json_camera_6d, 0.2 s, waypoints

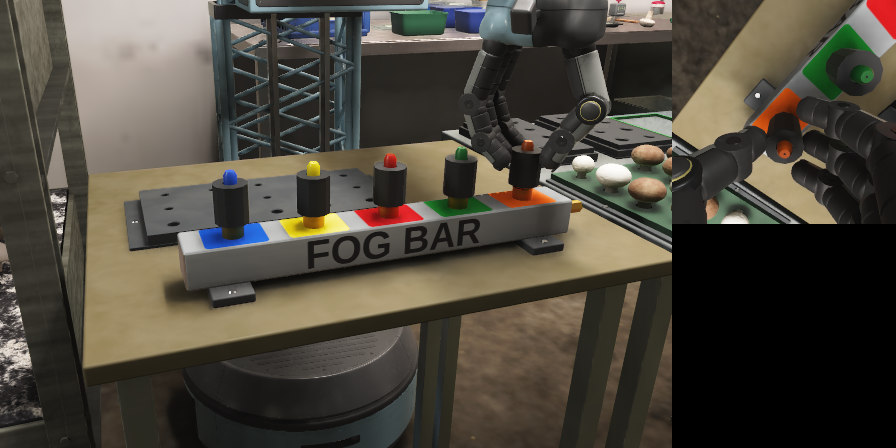R 204 -84 671, 0 92 39, -85 -21 48, 27, tips 0 -26 176, 30 18 177, 0 25 178, -30 18 177. Camera 293, 0 -92 -39
{"arm": {"position": [0.204, -0.084, 0.671], "rotation": [-0.522, 0.330, -0.787, -0.853, -0.206, 0.479], "gripper": 0.027, "thumb": [0.000, -0.026, 0.176], "index": [0.030, 0.018, 0.177], "middle": [0.000, 0.025, 0.178], "ring": [-0.030, 0.018, 0.177]}}

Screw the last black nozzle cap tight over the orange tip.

{"arm": {"position": [0.203, -0.082, 0.674], "rotation": [-0.848, 0.199, -0.492, -0.530, -0.342, 0.776], "gripper": 0.012, "thumb": [0.000, -0.017, 0.174], "index": [0.030, 0.019, 0.176], "middle": [0.000, 0.015, 0.176], "ring": [-0.030, 0.018, 0.177]}}
